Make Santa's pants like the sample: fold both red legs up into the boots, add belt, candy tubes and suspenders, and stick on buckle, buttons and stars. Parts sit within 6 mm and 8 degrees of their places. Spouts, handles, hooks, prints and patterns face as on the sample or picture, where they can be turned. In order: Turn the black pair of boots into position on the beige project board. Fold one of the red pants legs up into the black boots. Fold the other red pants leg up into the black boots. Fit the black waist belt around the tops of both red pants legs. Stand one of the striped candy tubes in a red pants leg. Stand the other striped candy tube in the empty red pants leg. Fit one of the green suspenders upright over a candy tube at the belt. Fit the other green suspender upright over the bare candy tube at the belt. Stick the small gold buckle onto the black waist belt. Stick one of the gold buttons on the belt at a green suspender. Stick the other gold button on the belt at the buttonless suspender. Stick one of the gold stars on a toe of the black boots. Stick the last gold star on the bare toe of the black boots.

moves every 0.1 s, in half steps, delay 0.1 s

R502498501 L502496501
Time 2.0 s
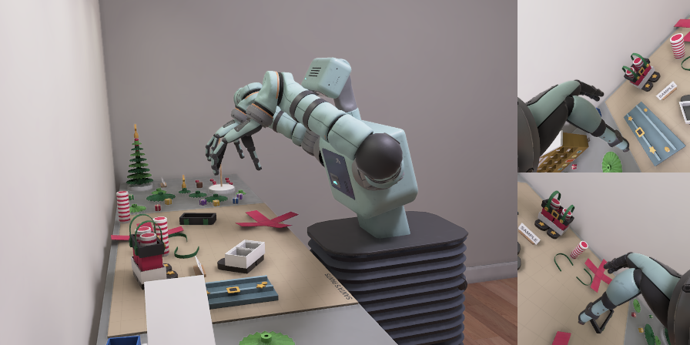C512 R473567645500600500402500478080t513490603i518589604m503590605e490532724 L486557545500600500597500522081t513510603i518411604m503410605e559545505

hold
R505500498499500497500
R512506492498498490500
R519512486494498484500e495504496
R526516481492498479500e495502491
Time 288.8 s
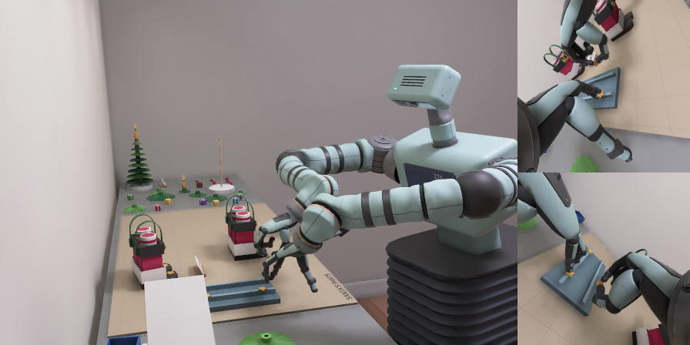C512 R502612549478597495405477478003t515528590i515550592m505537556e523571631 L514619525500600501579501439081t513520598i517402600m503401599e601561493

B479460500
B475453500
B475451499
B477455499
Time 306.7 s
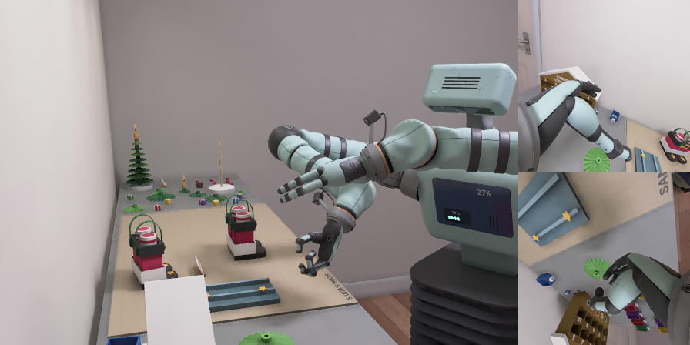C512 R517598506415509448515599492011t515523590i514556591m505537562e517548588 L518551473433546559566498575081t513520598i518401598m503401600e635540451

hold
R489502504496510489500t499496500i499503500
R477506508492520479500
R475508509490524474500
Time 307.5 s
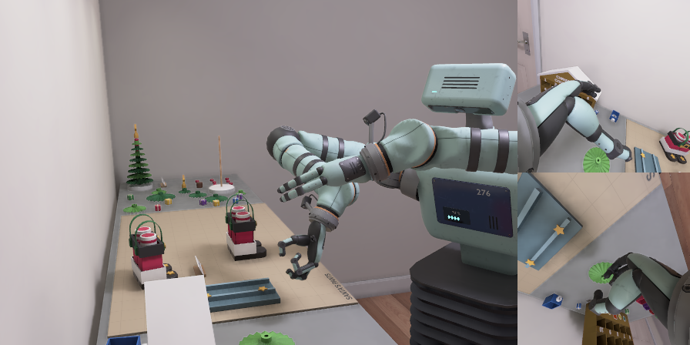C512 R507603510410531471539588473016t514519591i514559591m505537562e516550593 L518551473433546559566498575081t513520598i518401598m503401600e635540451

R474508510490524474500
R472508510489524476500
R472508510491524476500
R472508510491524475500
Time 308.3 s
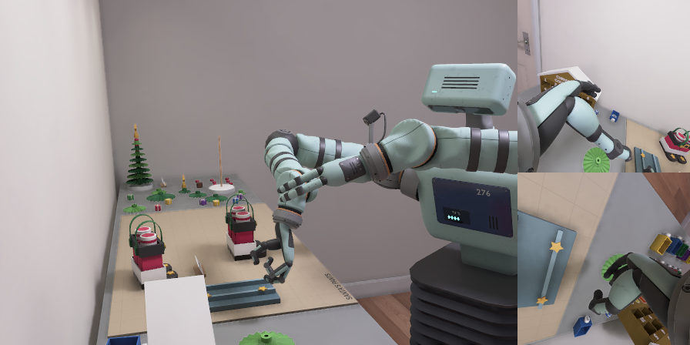C512 R494608514420560494553565446016t514519591i514559591m505537562e515553599 L518551473433546559566498575081t513520598i518401598m503401600e635540451

R470506509489524476500
R470506509490524474500
R472508510490524474500
R471508512491524476500
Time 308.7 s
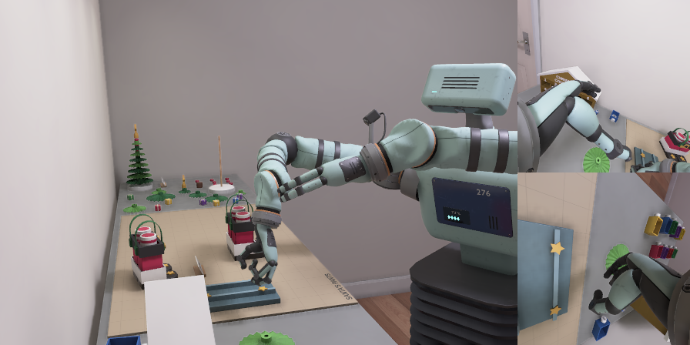C512 R487612517435576503553548430016t514519591i514559591m505537562e514556601 L518551473433546559566498575081t513520598i518401598m503401600e635540451

R469506511491524476500
R471508512491524476500
R471508512489524476500
R469508511489524476500
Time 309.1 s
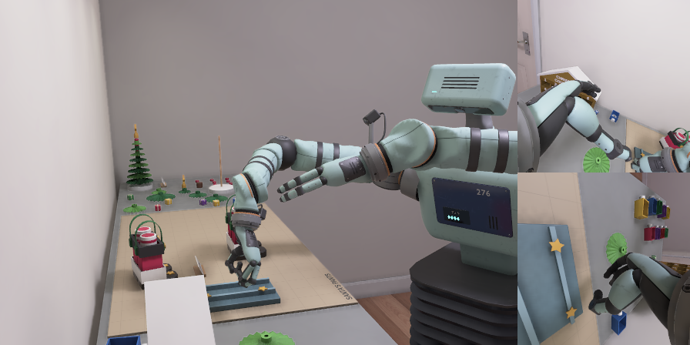C512 R480614519452587507546532417016t514519591i514559591m505537562e514558602 L518551473433546559566498575081t513520598i518401598m503401600e635540451

R469508511491524476500
R471510512491524475500
R471508512489524476500
R469508511489524476500
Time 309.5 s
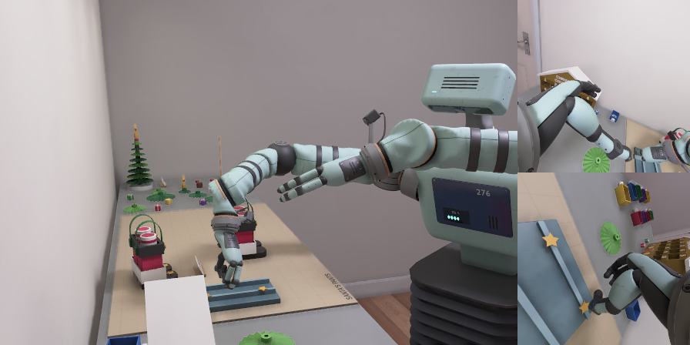C512 R475617521469595507536519409016t514519591i514559591m505537562e513562602 L518551473433546559566498575081t513520598i518401598m503401600e635540451

R471510512491524476500
R471510512491522476500
R471508512489524476500
R471508512489524476500
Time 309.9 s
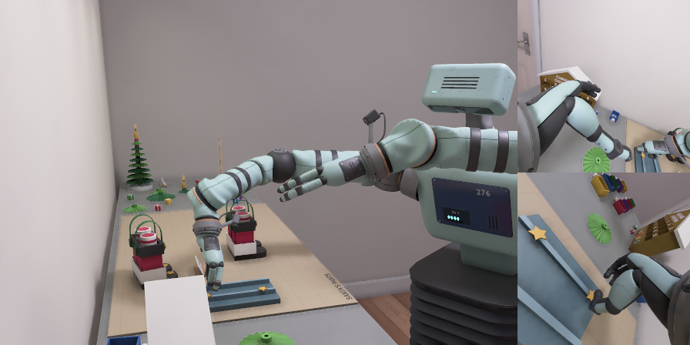C512 R468620524489599504522506403016t514519591i514559591m505537562e513567600 L518551473433546559566498575081t513520598i518401598m503401600e635540451

R473510512492522477500
R483504508495514487500
hold
hold
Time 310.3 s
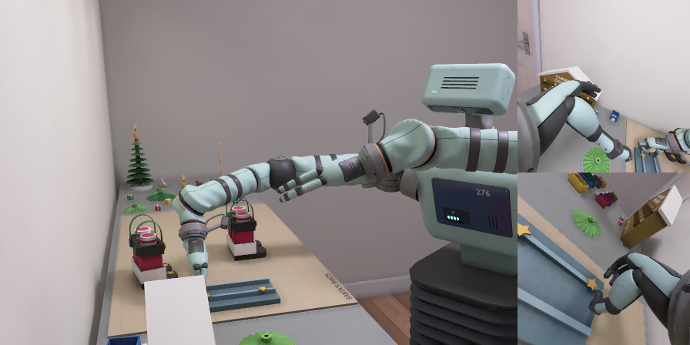C512 R464622525500600500512500401016t514519591i514559591m505537562e513570597 L517551473433546559566498575081t513520598i518401598m503401600e635540451

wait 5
R504496500
hold
R504496500
hold
hold
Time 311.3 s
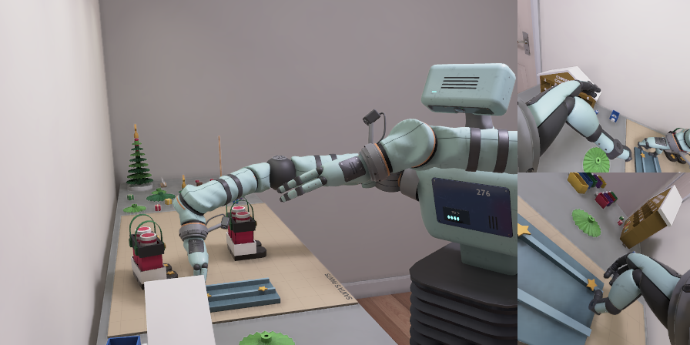C512 R464622525500600500512500401016t514519591i514559591m505537562e513570597 L518551473433546559566498575081t513520598i518401598m503401600e635540451

R512504498
R518510499e499516502
R515512500e500520500
R511510500e500518496
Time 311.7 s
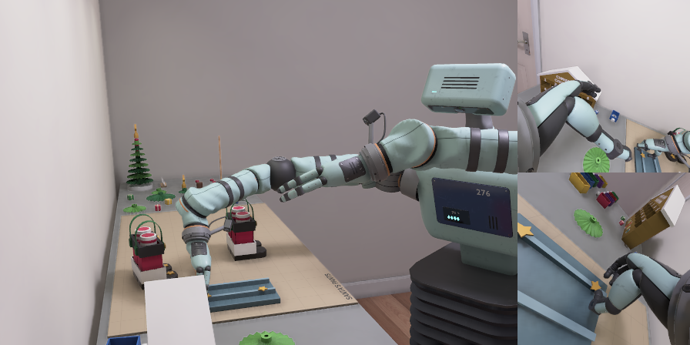C512 R466624525500600500512500401016t514519591i514559591m505537562e513572599 L518551473433546559566498575081t513520598i518401598m503401600e635540451

R506510501
R504508500
R504502500
hold
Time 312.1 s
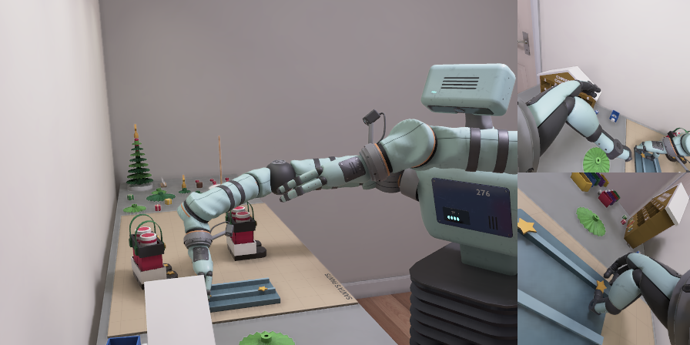C512 R467627525500600500512500401016t514519591i514559591m505537562e513574599 L517551473433546559566498575081t513520598i518401598m503401600e635540451

hold
Rt500503500i500497500
Rt501505500i501495500
hold
Ri500495500
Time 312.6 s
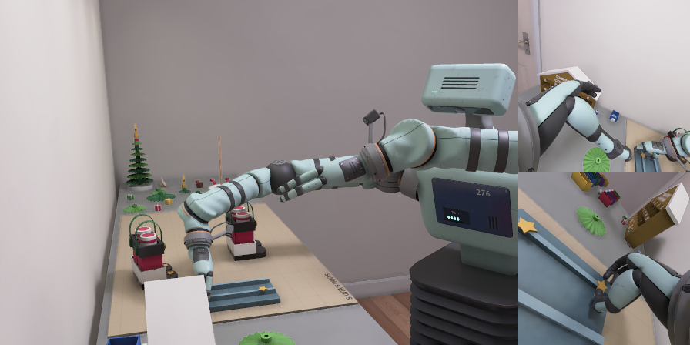C512 R467627525500600500512500401011t515523591i515555591m505537562e513574599 L518551473433546559566498575081t513520598i518401598m503401600e635540451

Rt499498499i500495500
Ri500495500
Rt500500499i500499499
Rt500503499i500498498m500500497
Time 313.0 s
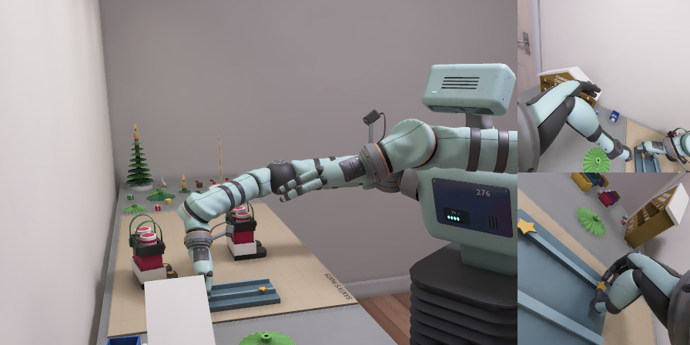C512 R467626524500600500512500401010t514521590i515552592m505537562e513574599 L518552473433546559566498575081t513520598i518401598m503401600e635540451

hold
Ri500498499
Rt500501500m500500497
hold
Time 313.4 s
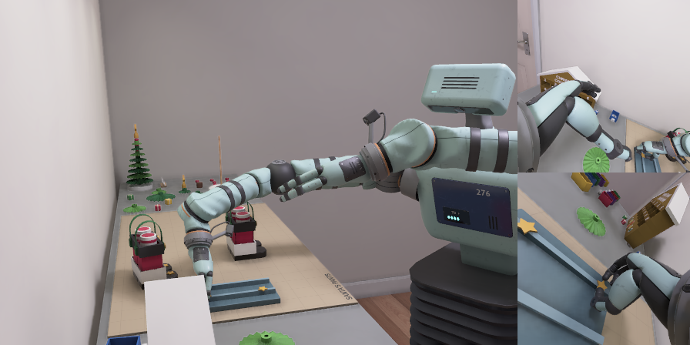C512 R467626525500600500512500401009t514523590i515553591m505537559e513574599 L518551473433546559566498575081t513520598i518401598m503401600e635540451

hold
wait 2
R504494502
R504492502
R503490499t500501499
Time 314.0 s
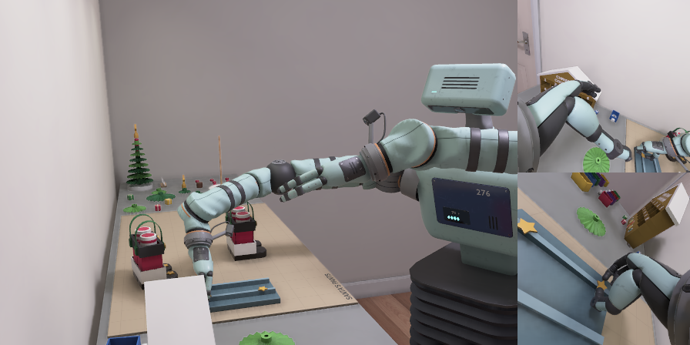C512 R467626525500600500512500401009t514523591i515553591m505537557e513573599 L517552473433546559566498575081t513520598i518401598m503401600e635540451

R504486500
R504480502m500500499
R504476502
hold
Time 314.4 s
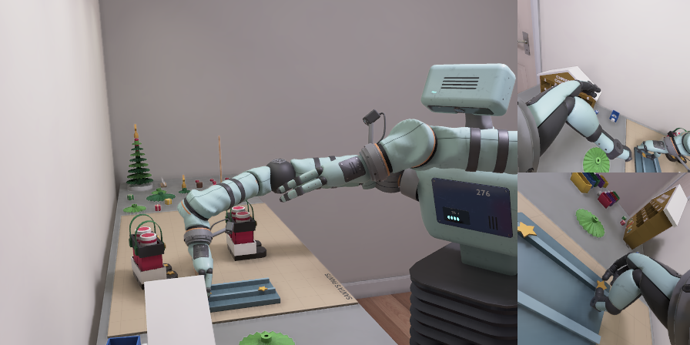C512 R467624525500600500512500401009t514523590i515553591m505537557e513572599 L518551473433546559566498575081t513520598i518401598m503401600e635540451

R504492500t500502499i500497499
hold
hold
Ri501496499
Rm500501499
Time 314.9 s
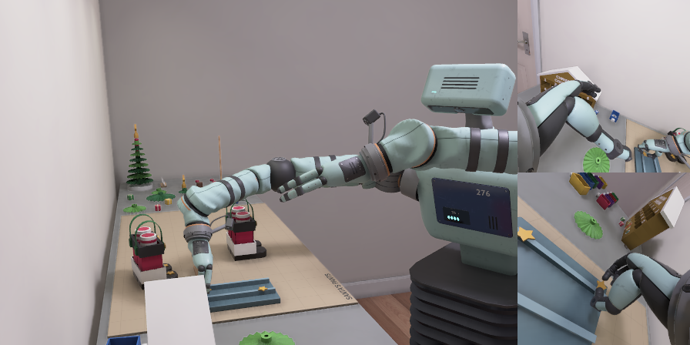C512 R467622525500600500512500401009t514524590i515553592m505537556e513572599 L517551473433546559566498575081t513520598i518401598m503401600e635540451

hold
hold
R530490532499502502500
R557484566498504506500m500500499
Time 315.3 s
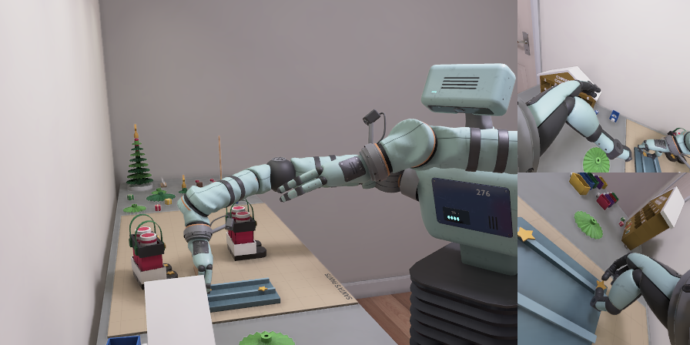C512 R469622527499600500511500401009t514524591i515553592m505538555e513571605 L517552472433546559566498575081t513520598i518401598m503401600e635540451

R568478579497506507500
R570478580497506507500
R569482578498506506500
R568484575498504506500
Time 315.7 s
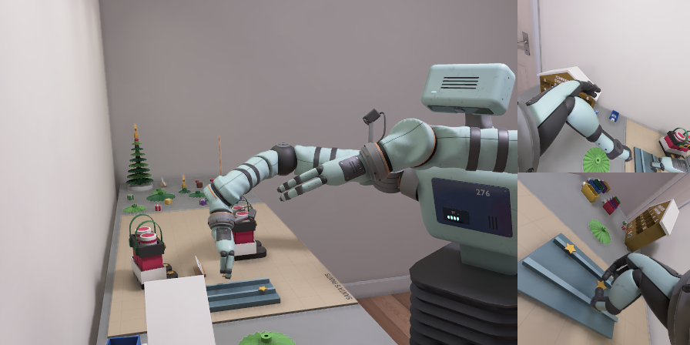C512 R481619542493600498507498400009t514524591i515553592m505538554e520562629 L518551473433546559566498575081t513520598i518401598m503401600e635540451

R567486577497504507500
R566490579497506507500
R566492580497506507500
R565494582496506509500
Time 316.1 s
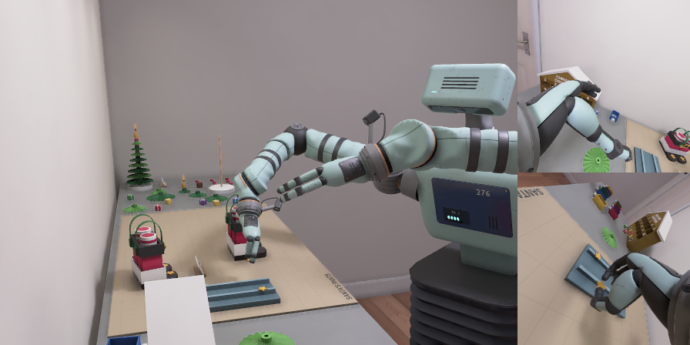C512 R496617561486599495502496400009t514524591i515553592m505538554e534549646 L518551473433546559566498575081t513520598i518401598m503401600e635540451

R558496584496508509500e576448550
R550496587495510511500
R537498592494510513500
R522502596494510513500
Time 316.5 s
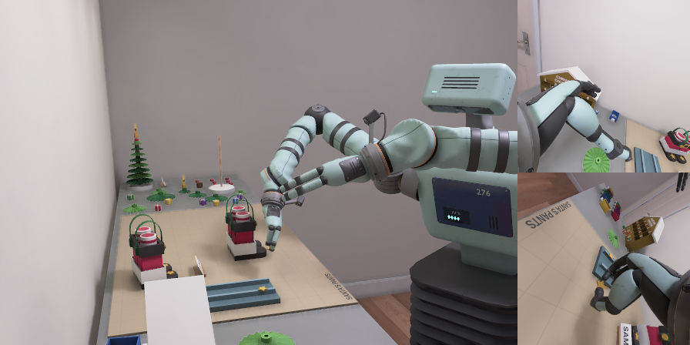C512 R506617577477597493497492400009t514524591i515553592m505538554e553539657 L518551473433546559566498575081t513520598i518401598m503401600e635540451

R503508595494510513500
R487516595496510514500
R476524592496510514500
R473526582495508511500
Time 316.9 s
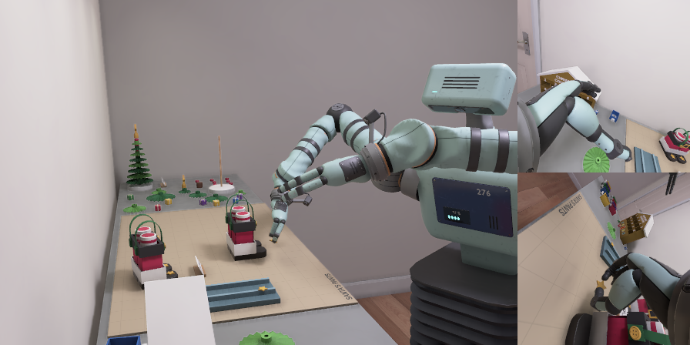C512 R504621600465593491490486401009t514524591i515553592m505538554e569547667 L518551473433546559566498575081t513520598i518401598m503401600e635540451

R485516550497506507500
R497502518
hold
hold
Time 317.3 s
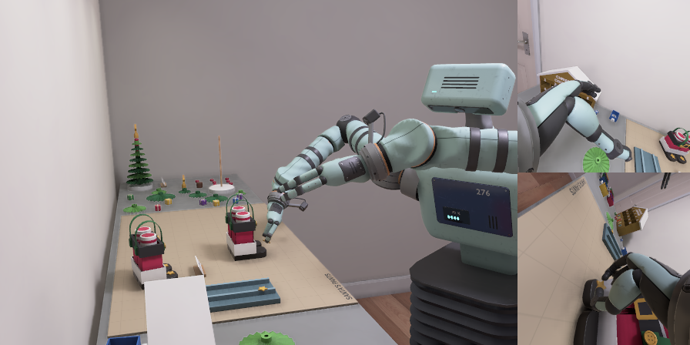C512 R501623606462592490488484402009t514524591i515553592m505538554e573552670 L518551473433546559566498575081t513520598i518401598m503401600e635540451

hold
hold
R491504496
R481510494
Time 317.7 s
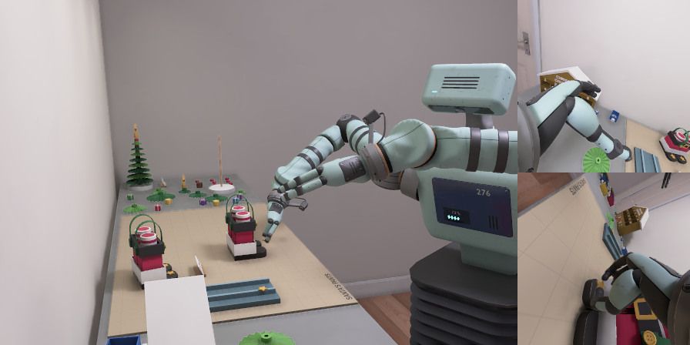C512 R501624606462592490488485402009t514524591i515553592m505538554e571552670 L518551473433546559566498575081t513520598i518401598m503401600e635540451

R481510494502498501500
R486508496
R494506498
R500504500
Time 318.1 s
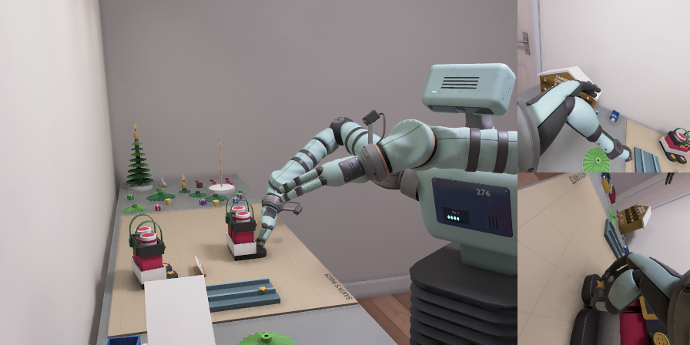C512 R497627605462592491489485402009t514524591i515553592m505538554e567553669 L517552473433546559566498575081t513520598i518401598m503401600e635540451

hold
R503498499
hold
hold
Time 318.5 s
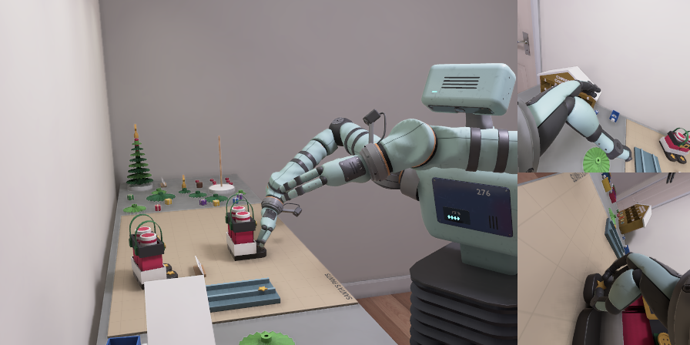C512 R497627605462592491489485402009t514524591i515553592m505538554e566554669 L518551473433546559566498575081t513520598i518401598m503401600e635540451

hold
Rt500501499i500498499
Rt500499500i500499500
Ri500501500
Rt500498500i500502500
